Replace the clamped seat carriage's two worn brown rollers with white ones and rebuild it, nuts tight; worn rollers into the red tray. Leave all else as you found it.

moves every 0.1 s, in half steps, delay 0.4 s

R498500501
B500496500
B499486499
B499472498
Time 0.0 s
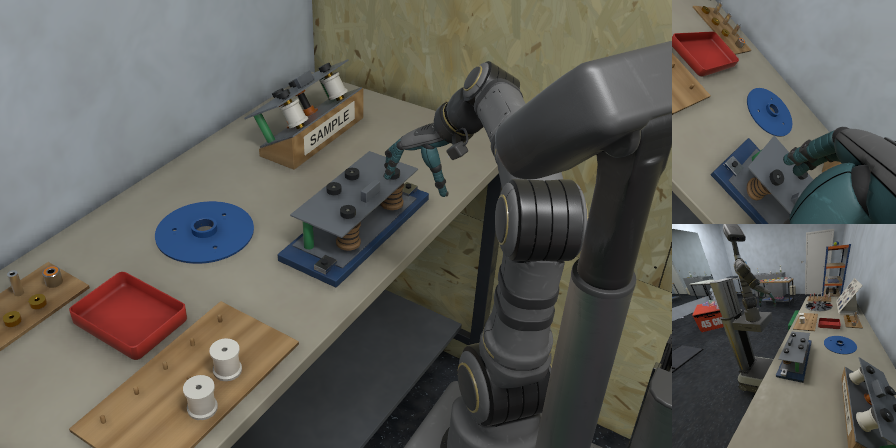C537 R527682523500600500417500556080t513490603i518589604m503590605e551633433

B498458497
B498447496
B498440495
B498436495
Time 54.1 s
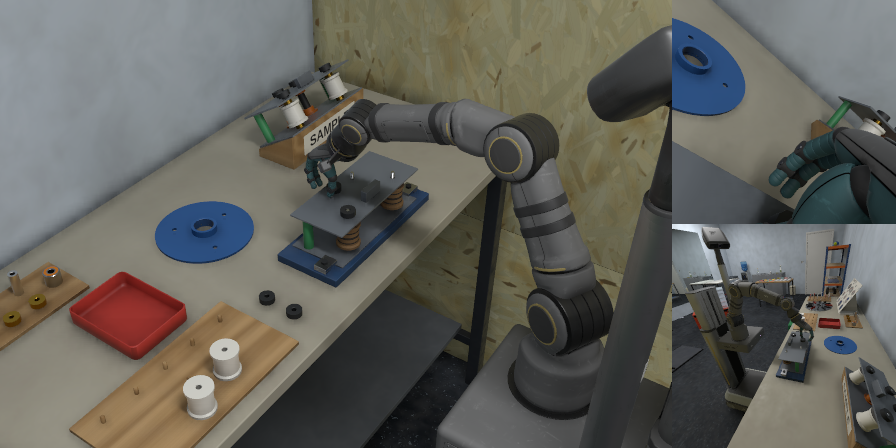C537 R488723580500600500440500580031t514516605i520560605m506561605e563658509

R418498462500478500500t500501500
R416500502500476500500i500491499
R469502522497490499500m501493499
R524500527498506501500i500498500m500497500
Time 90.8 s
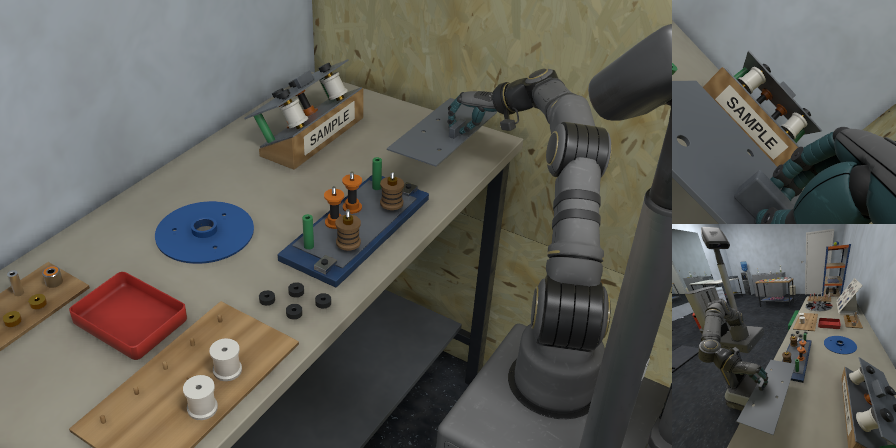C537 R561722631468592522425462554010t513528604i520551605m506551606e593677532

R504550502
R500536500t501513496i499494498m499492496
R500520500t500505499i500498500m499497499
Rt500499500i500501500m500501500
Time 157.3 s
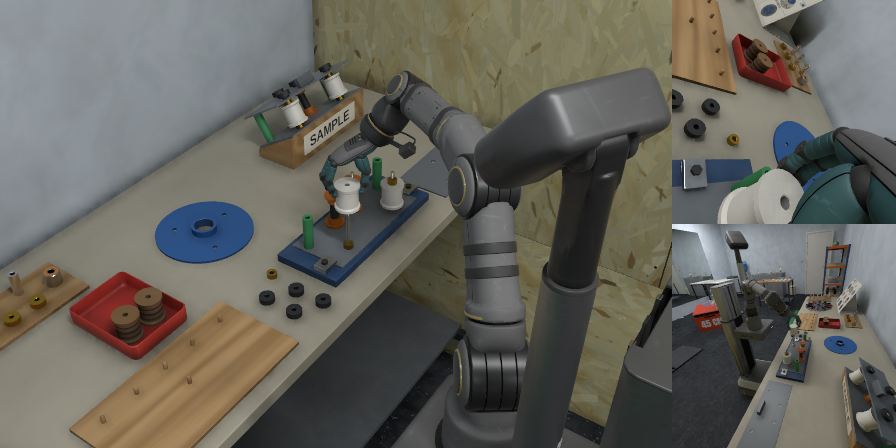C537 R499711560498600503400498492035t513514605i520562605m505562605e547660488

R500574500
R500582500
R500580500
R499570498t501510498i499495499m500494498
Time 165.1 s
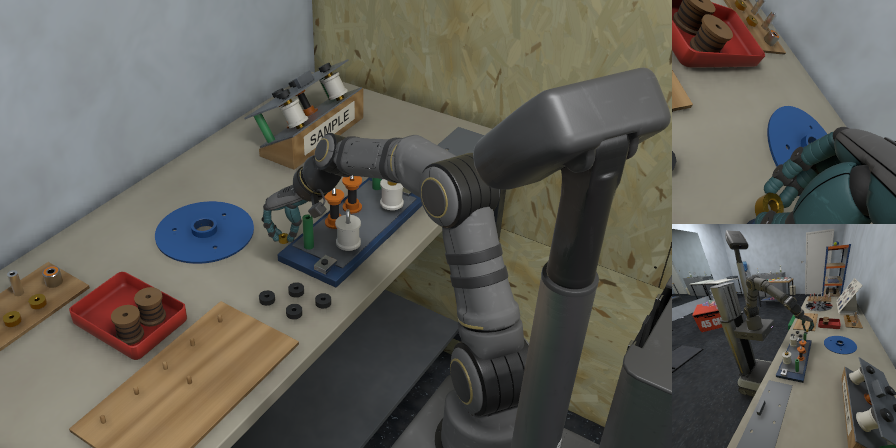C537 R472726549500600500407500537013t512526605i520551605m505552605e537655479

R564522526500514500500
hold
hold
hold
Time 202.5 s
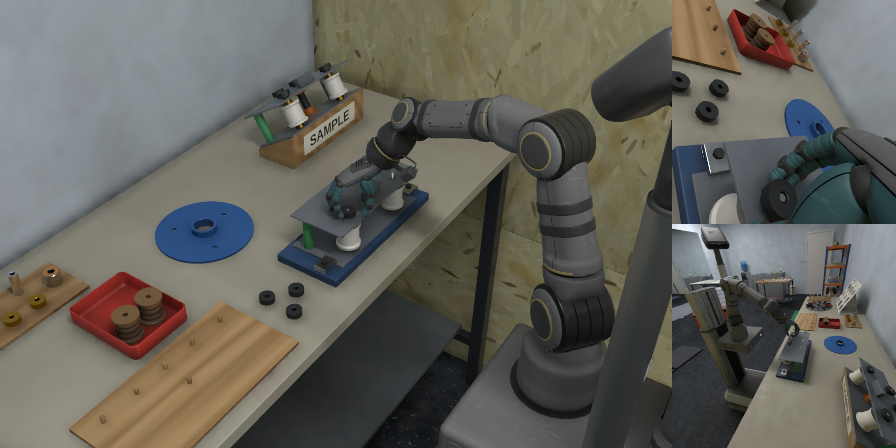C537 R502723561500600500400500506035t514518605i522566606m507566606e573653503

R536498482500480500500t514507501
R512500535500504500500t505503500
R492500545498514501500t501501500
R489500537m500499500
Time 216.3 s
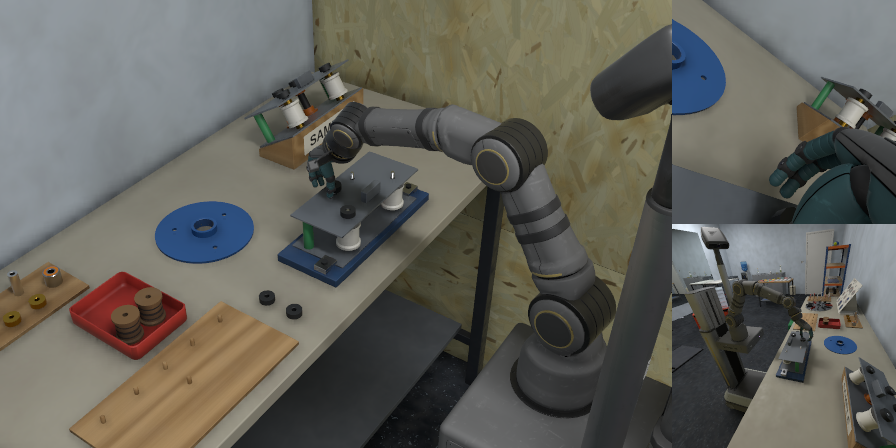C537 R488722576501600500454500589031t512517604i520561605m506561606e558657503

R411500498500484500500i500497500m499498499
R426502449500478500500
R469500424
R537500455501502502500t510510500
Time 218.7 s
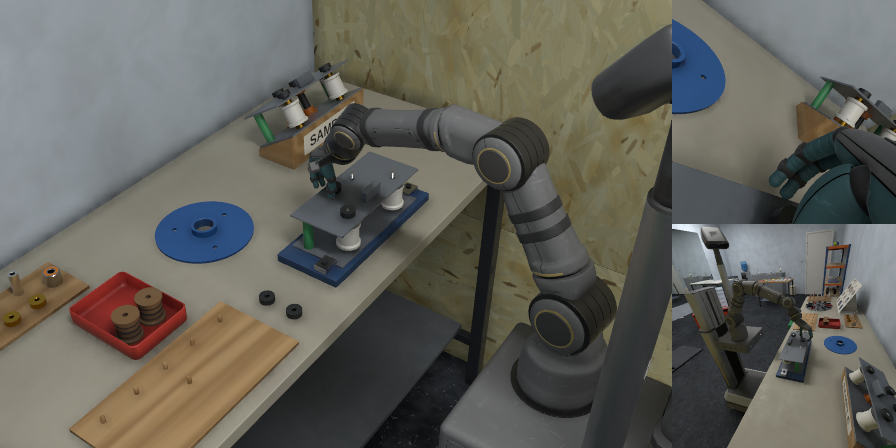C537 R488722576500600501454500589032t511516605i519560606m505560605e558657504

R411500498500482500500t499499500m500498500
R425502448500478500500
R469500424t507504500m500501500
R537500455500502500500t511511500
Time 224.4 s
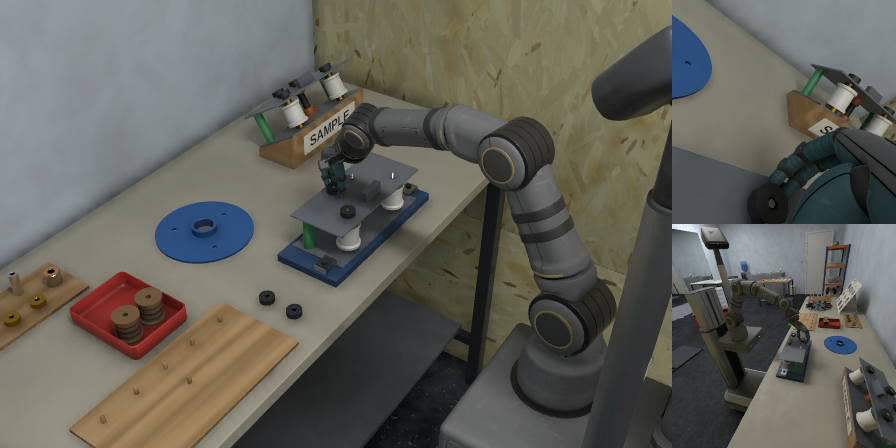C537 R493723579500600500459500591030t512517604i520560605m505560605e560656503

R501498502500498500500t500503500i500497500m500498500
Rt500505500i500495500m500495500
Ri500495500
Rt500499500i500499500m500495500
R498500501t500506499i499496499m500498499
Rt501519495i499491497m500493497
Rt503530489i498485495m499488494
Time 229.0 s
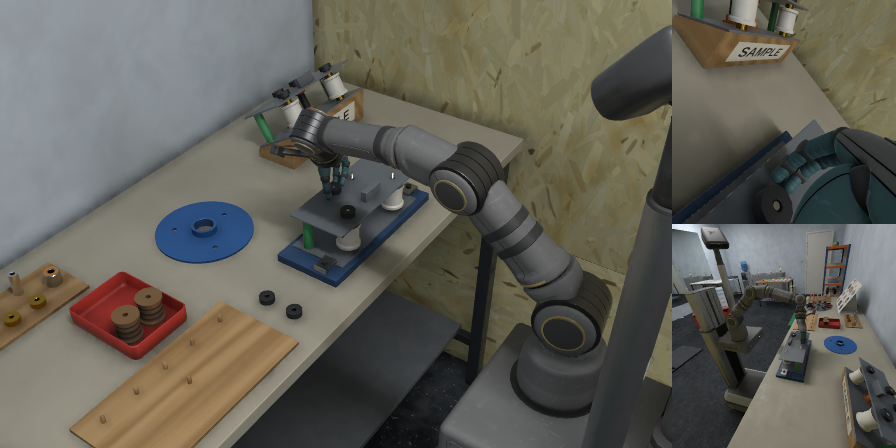C537 R493723579500600501542499591039t511514605i520565605m506565606e543667502

R461484366499482498500
R457502350499478498500
R458516344499476498500i500501500
R458528344498474501500
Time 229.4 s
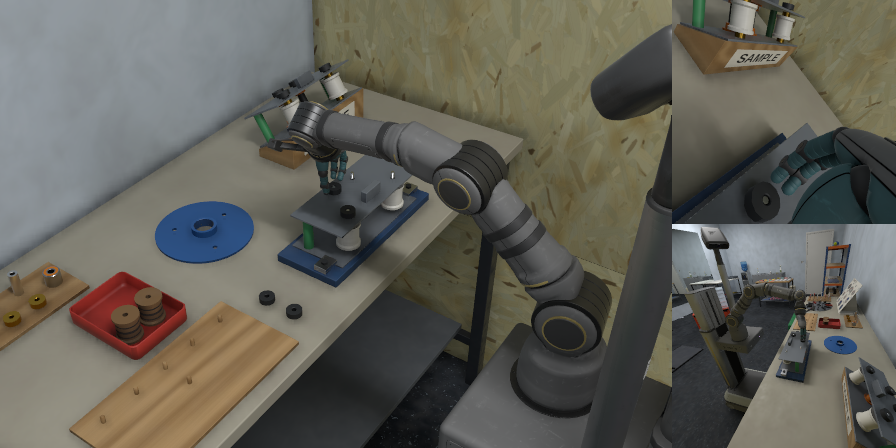C537 R492718577500600501541499591038t512514605i520564605m506564605e544665501

R457540347498474501500
R458552352498474501500e509488464
R460570358499476498500
R464586371499478498500
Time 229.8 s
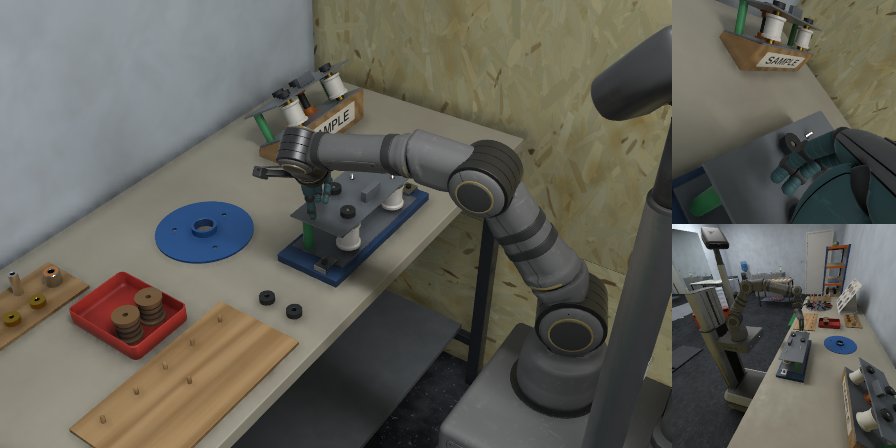C537 R485717553500600501529499596038t512514605i520564605m506564605e548659491

R474596399499480498500
R481594430498484501500
R491570462498490501500
hold
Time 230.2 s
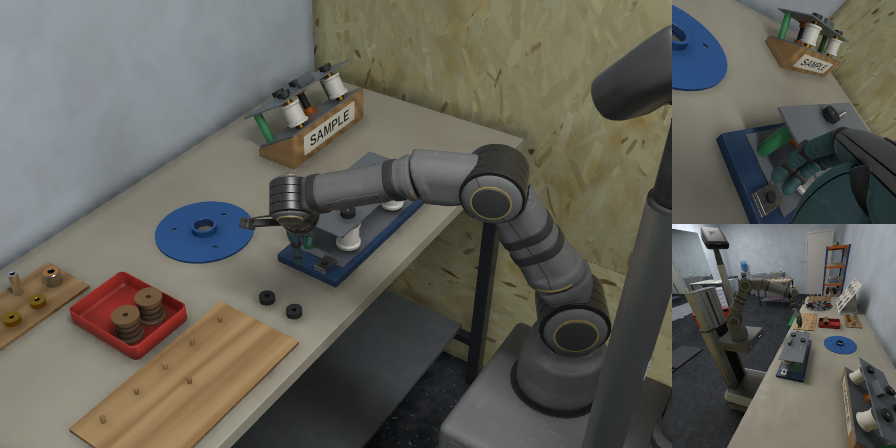C537 R478726530500600501516499599038t512514605i520565605m506564605e550657485

hold
R502506499
hold
hold
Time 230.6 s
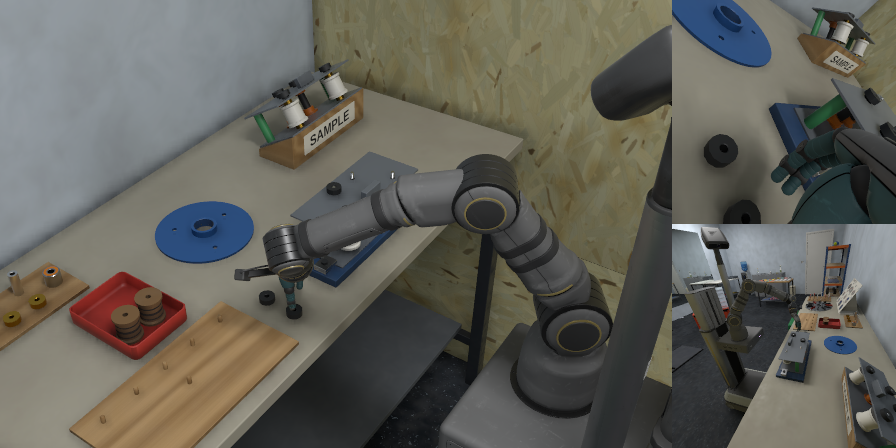C537 R475739519500600500508500600038t512514605i520565605m506564605e546659481

hold
hold
hold
R501498504
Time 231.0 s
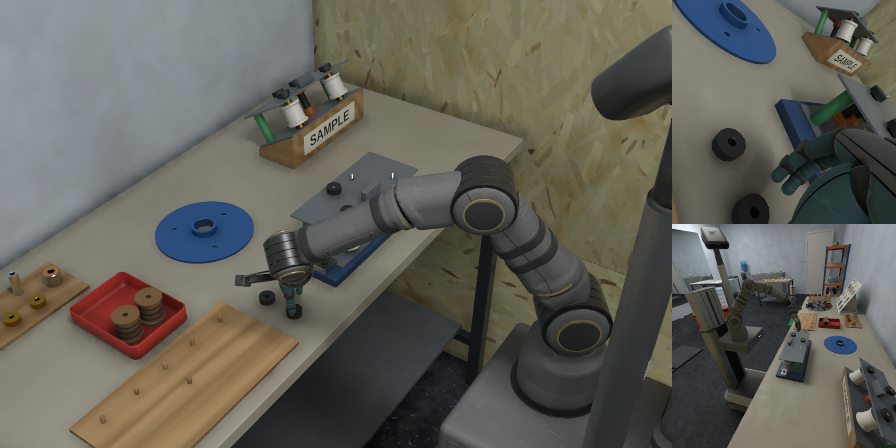C537 R475740518500600500508500600038t512514605i520565605m506564605e545659481

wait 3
R501500502
hold
hold
R501514502
R501528502
R501540502
R500540500t500503500i500497500m500497500
R500530500t500506500i500495500m500495500
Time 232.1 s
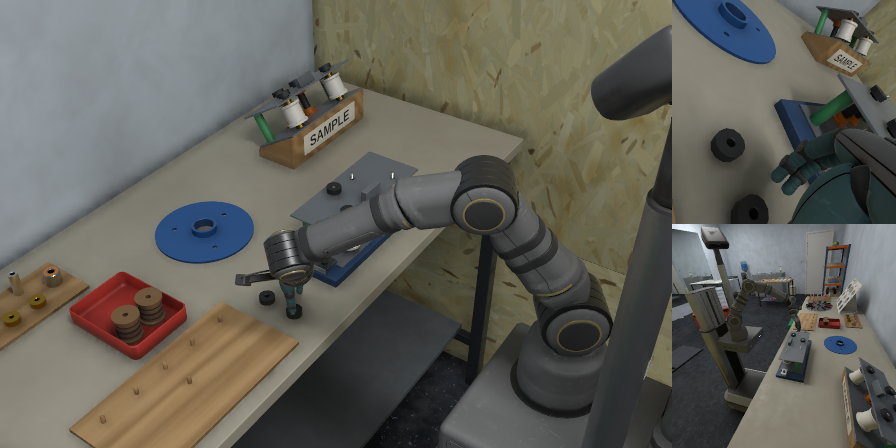C537 R475740519500600500508500600038t512514605i520565605m506564605e546659481

Ri500495500m500494500
R501506502t500505500i500495500m500494500
Rt500505500i500495500m500494500
Rt500505500i500495500m500494500
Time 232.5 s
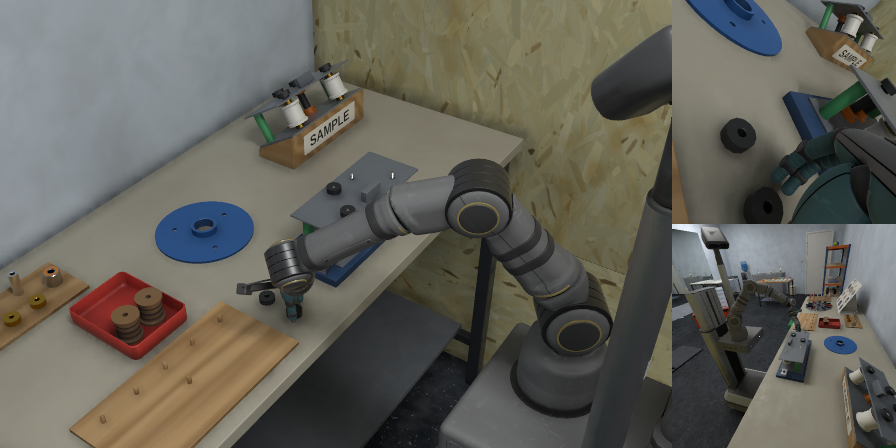C537 R475746519500600500508500600036t512515605i520564605m505563605e544661481

Rt500501500i500495500m500500499
Rt501506498i500498499m500497498
Rt501512497i499497499m500495498
Rt502515496i499496498m500494498
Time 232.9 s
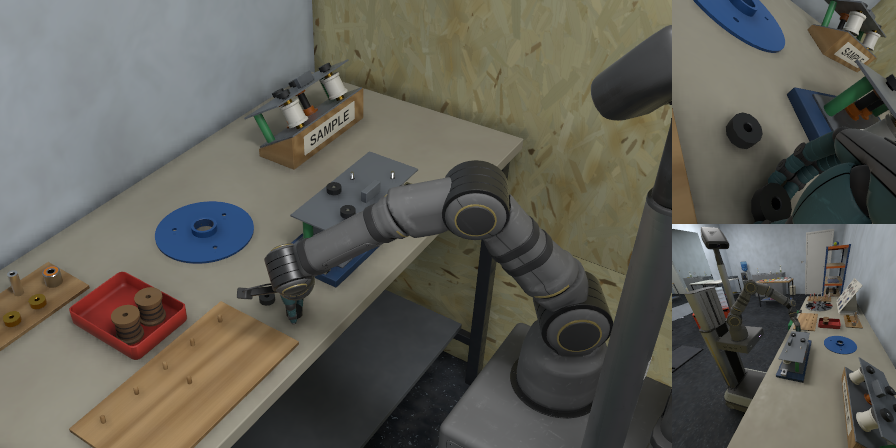C537 R475747519500600500508500600026t512519605i520558605m506557606e543661481

R501498502t501511498i499496499m500495499
R501490502
R501480502
R501468502i499495499m499494498
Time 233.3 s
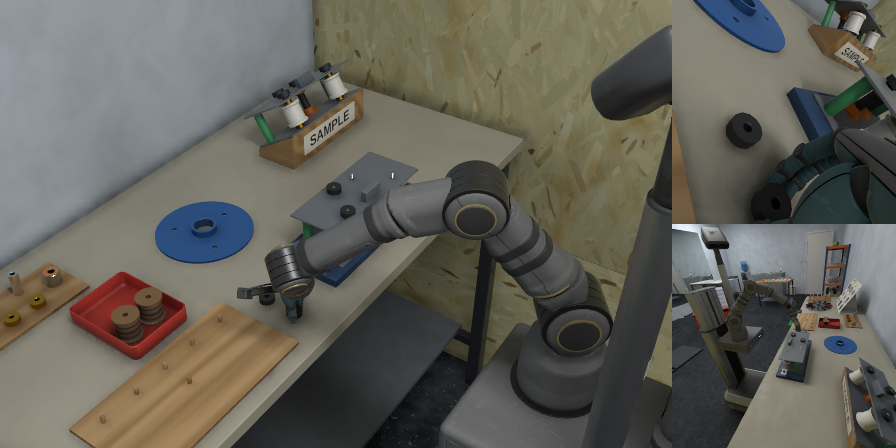C537 R475747519500600500508500600024t513520605i520557605m506557605e543661481

R501460502
R500466500t501511497
hold
hold
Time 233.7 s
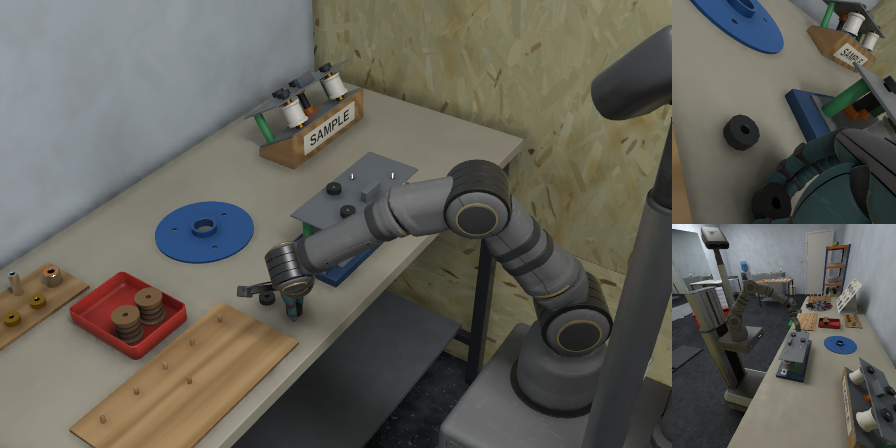C537 R475746519500600500508500600024t513521605i520558605m506557606e543661481

Ri500494499
hold
hold
R502472510500490500500
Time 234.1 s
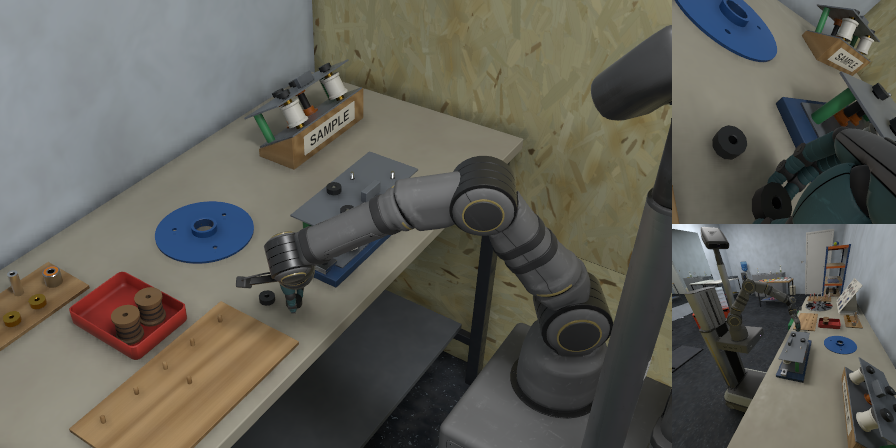C537 R475741519500600500508500600023t513521604i520558605m505557605e545659481

R507444524500476500500
R519416552500456500500
R530404582500438500500
R542408610500422500500
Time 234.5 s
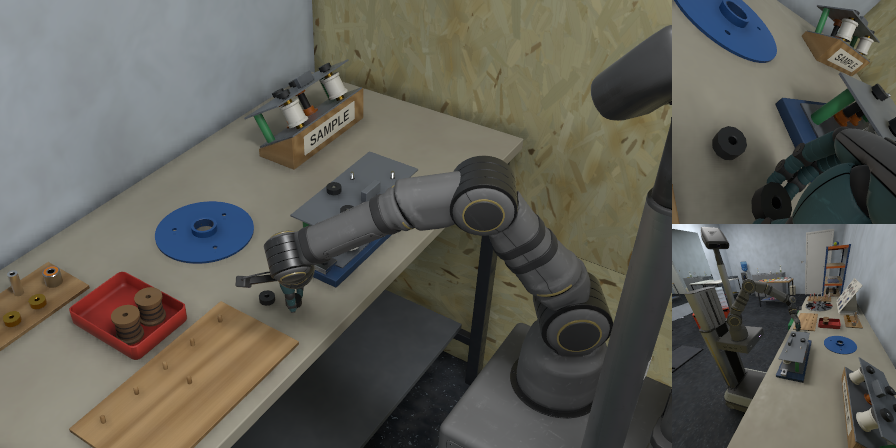C537 R475741518500600500508500600023t513521604i520557605m505557605e545659481

R547416628500412500500t500513497i499494498m500493498
R551432633500408500500i499493498
R549442634501406502500
R549452634503406501500t501514496m500493497e539496546
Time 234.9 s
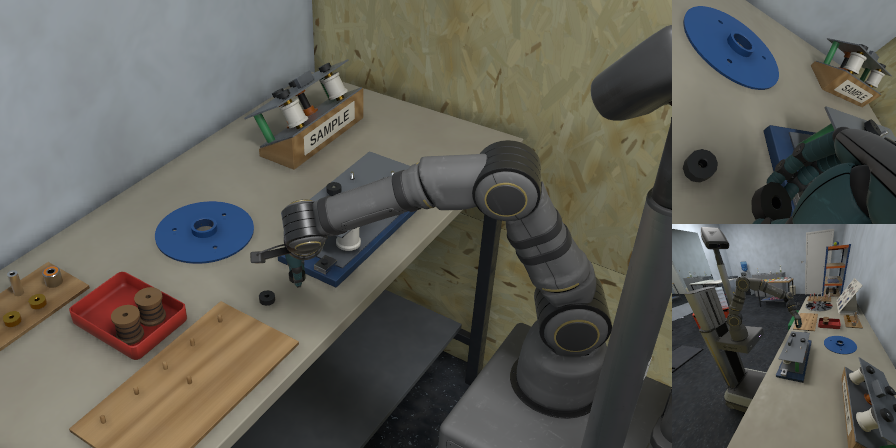C537 R478729526500600500485500599023t513521604i521557605m505557605e553655483

R547458635504406502500e527506567
R550464638504406502500e516518589
R554470648502404503500
R556478654501402504500
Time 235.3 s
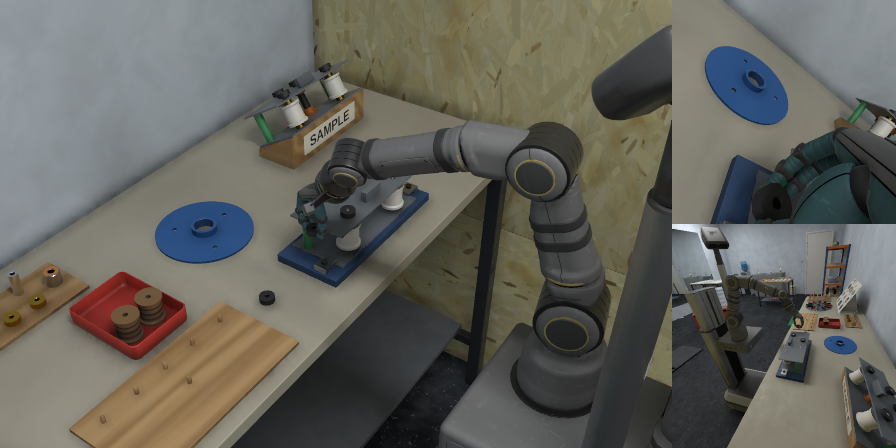C537 R484720543501600498446502584023t512521604i520557605m505556606e566650487

R556488658501406504500
R554504648501416504500
R548524625502432503500
R537534591502450503500
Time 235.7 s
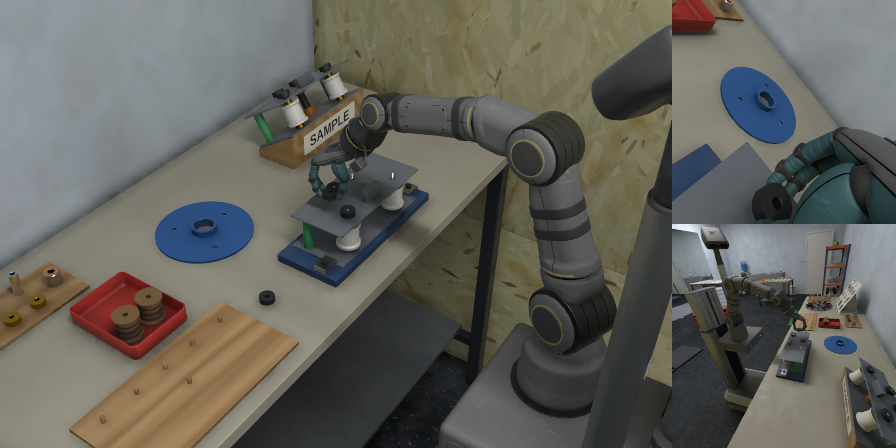C537 R492714566502600499410503544023t512521604i521557605m505556605e569652499

R523528554
hold
hold
hold
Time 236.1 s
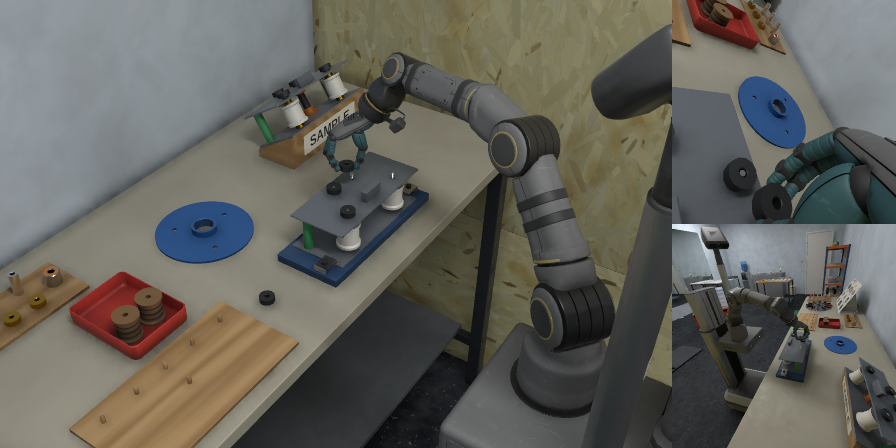C537 R500715587501600499400501502023t512521604i521557605m505556605e567665522

R500500500
hold
R499502498
R499506498
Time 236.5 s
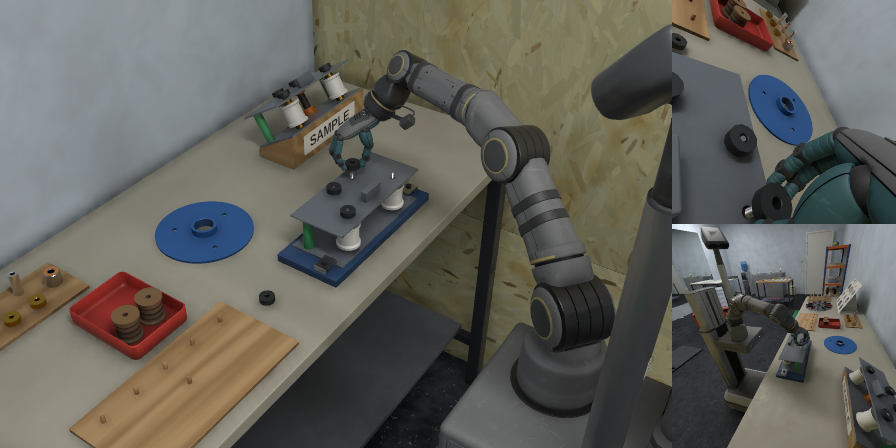C537 R502718592500600500400500493023t512521604i521557605m505556605e566673529

R498510497
R499514498
R499516498500498500500
R500518500
R500518500
hold
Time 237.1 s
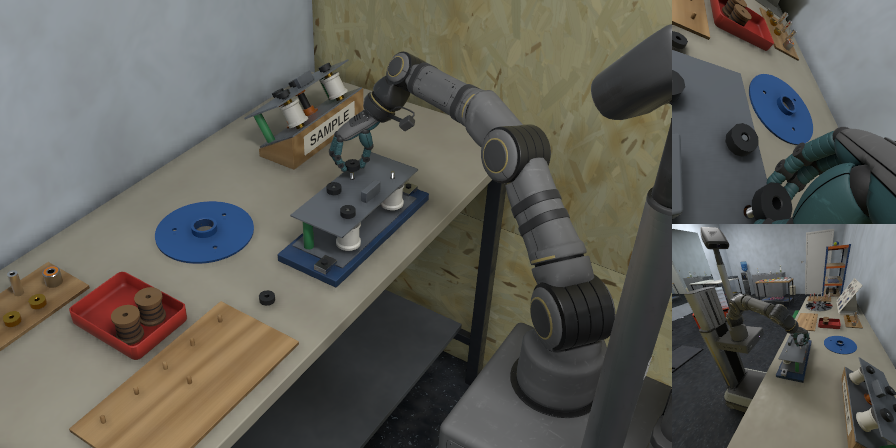C537 R502719592500600500400500493023t512521604i521557605m505556605e566673529

Rt502514497i498493498m500493498
hold
hold
hold
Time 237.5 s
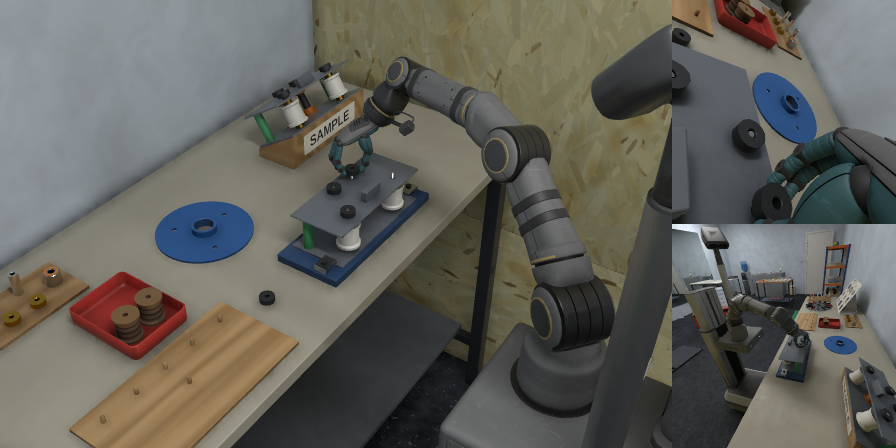C537 R502721592500600500400500492023t512521604i521557605m505556605e567673529

R502502499500520500500
R500502500500542500500
R500502500500576500500
R500502500500594500500t502510498i499495499m500495499
R502500499500580500500t501504500i500498500m500498500
R502500499501552502500t500499500i500501500m500501500
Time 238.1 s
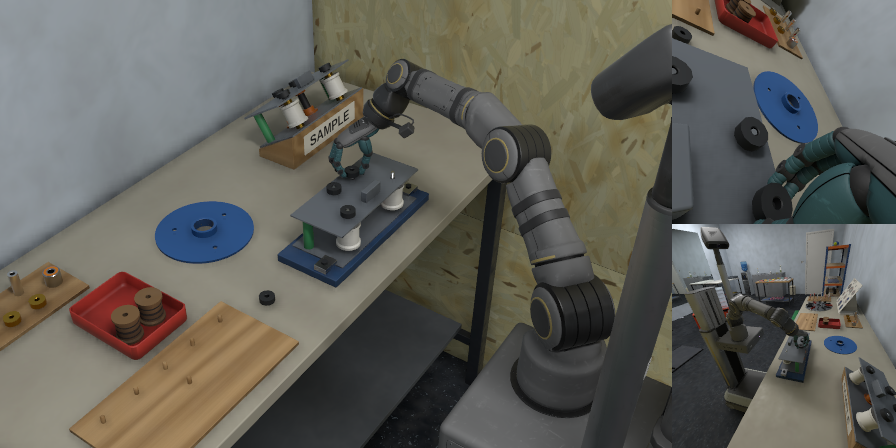C537 R502722592500600500400500493023t512521605i520557605m505557605e567673529

Ri500501500m500501500
Rt501498500i500502500m500502500
Rt501498500i500502500m500502500
Ri500502500
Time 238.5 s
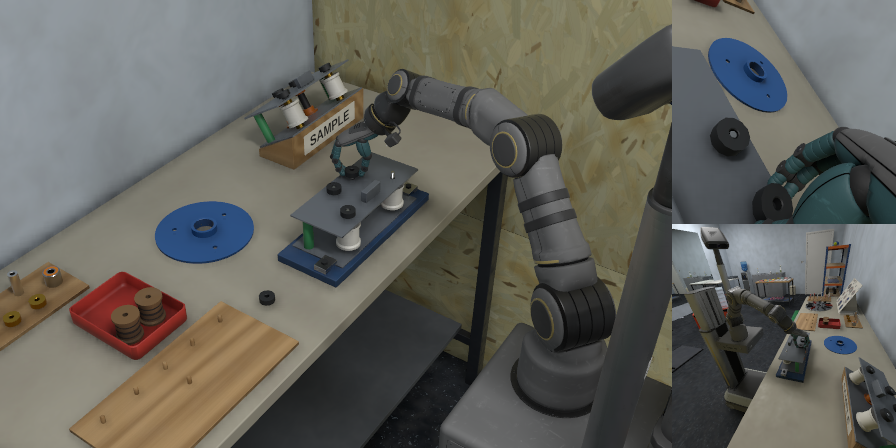C537 R502722592500600500404500528023t512521605i520557605m505557605e568664520

hold
R499500506m500501500
R494498531499506498500
R485498549499510498500
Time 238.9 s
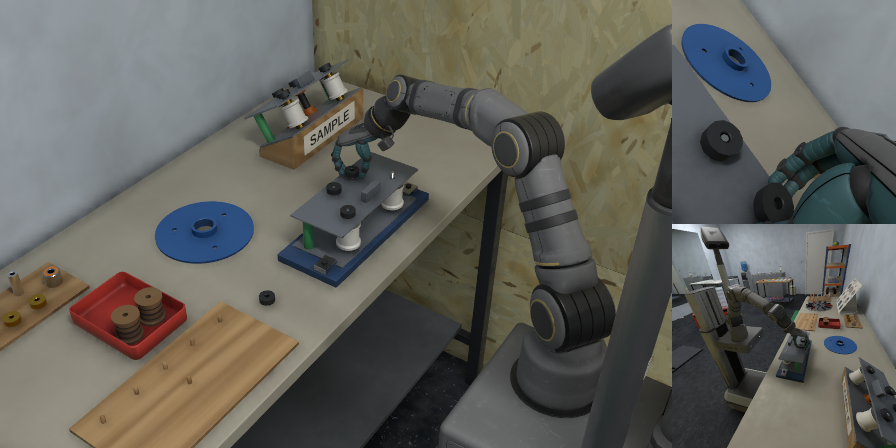C537 R502722592500600501410499543029t512518605i520560605m505560606e568662517

R468498510499500498500
R457498452500486500500
R487498419500480500500t501504499
R527498423t507507499
R559498491501502502500t509512499
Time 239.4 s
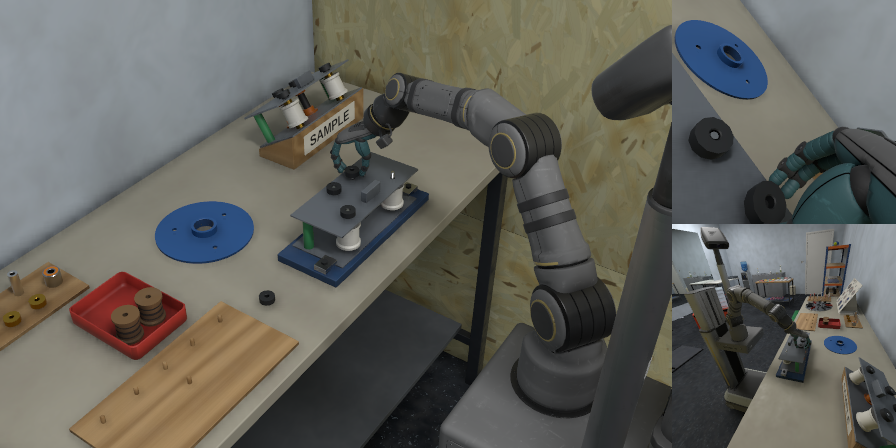C537 R502722595500600500411500545032t512516605i520561605m506561606e566664519

R568500560500518500500t503504500
R524500588500522500500t500500501
R480504580m498492498
R446502510500498500500t499499500i498493499m499494498
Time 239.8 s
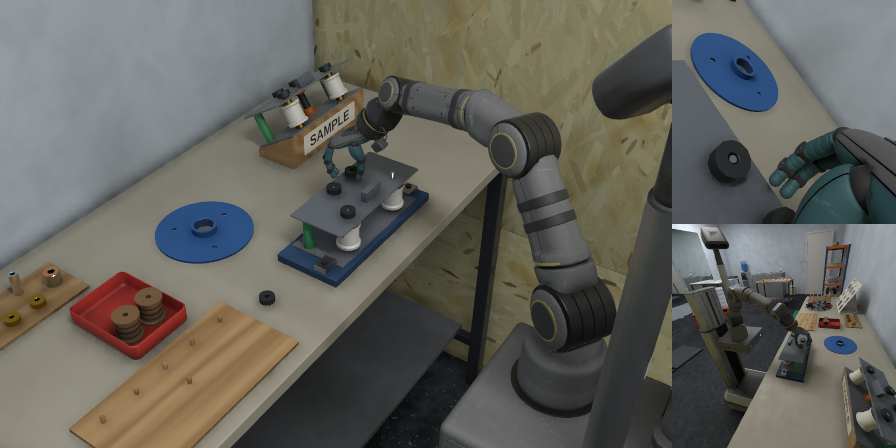C537 R499722587500600500408500539033t510515604i520561605m506561606e567661516

R433502439500484500500m500498499
R474500411500480500500i500499500
R523500421t506503500m500501500
R555498488500502500500t510509500
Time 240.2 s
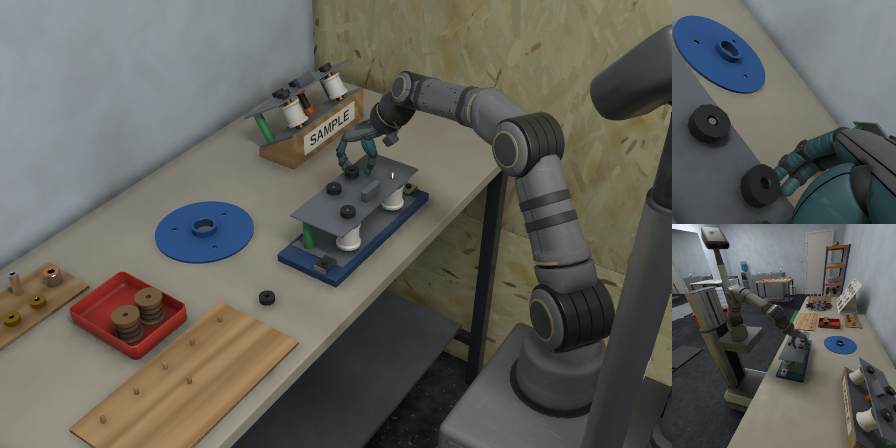C537 R505722596500600500411500546031t513518605i520563605m506562606e567663519

R568500560500518500500t504504500
R524500588500520500500t501501500
R481502579t499500500m499492499
R446502510500498500500m499494499
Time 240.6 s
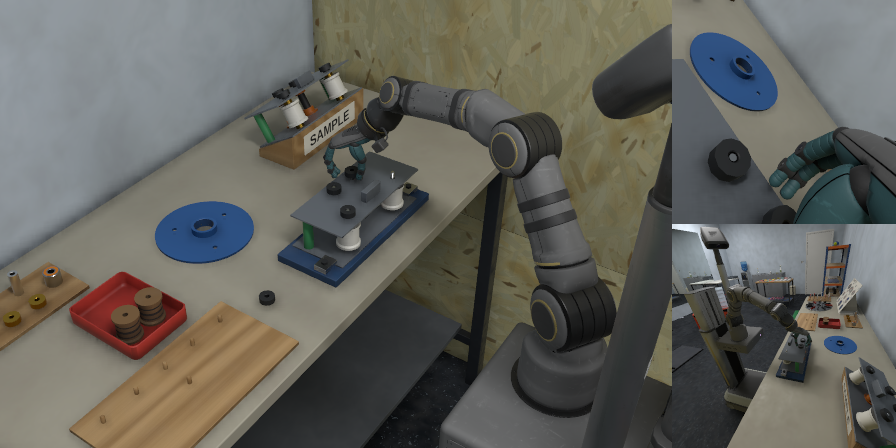C537 R499722587500600500408500539033t510515604i520560605m505560605e567661516

R433500442500484500500m500498500
R476500412500480500500
R523500421t506503500m500501500
R557500487500502500500t510509500
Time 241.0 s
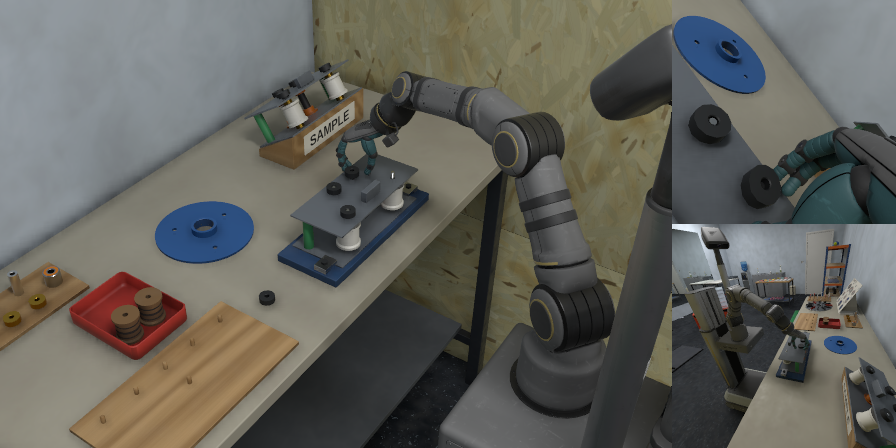C537 R505722596500600500411500546031t513518604i520562606m505562605e567663519

R567500558500518500500t504504500
R524500588500522500500t501501500
R480502580t499500500m499492499
R448502512499498498500m500494499
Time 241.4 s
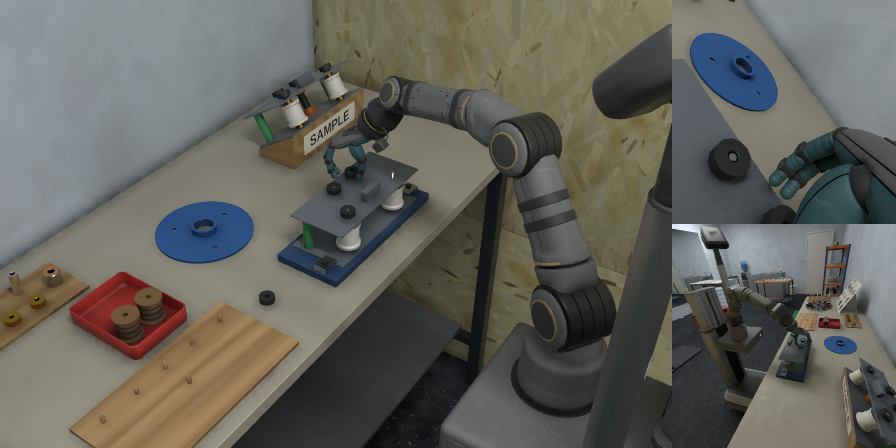C537 R499722588500600500408500539033t510515604i520560605m505560605e567661516

R433500442500484500500m500498500
R476500412500480500500
R523500421t506503500m500501500
R557500487500502500500t510509500
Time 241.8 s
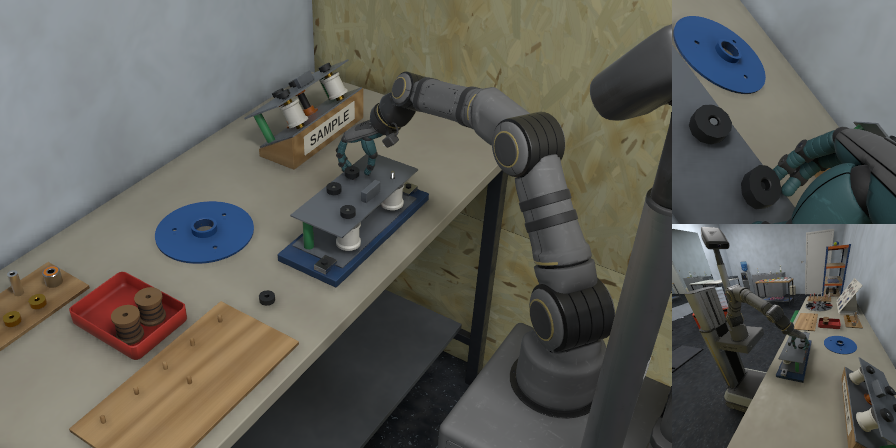C537 R505722596500600500411500546031t513518604i520563606m505562605e567663519

R568500560500518500500t504504500
R524500588500520500500t501501500
R480502580t499500500m498492499
R446502510500498500500m499494499
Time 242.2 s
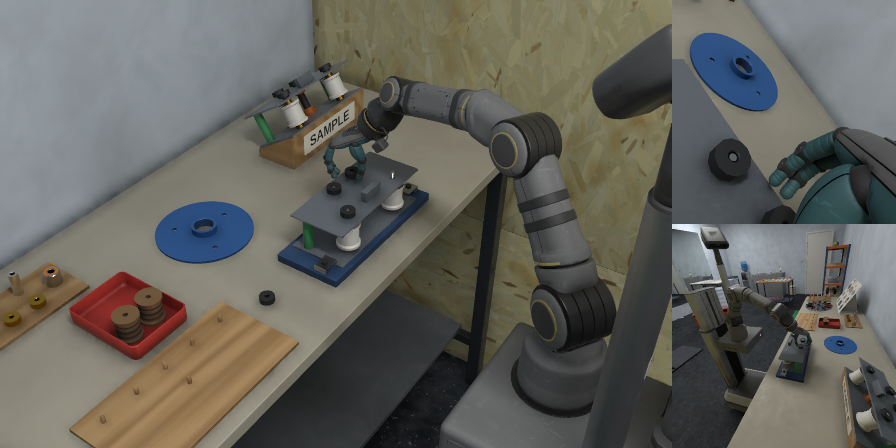C537 R499722587500600500408500539033t510515604i520560605m505560605e567661516

R433500442500484500500m500498500
R476500412502480499500
R523500421500486500500
R555500488500502500500t510509501
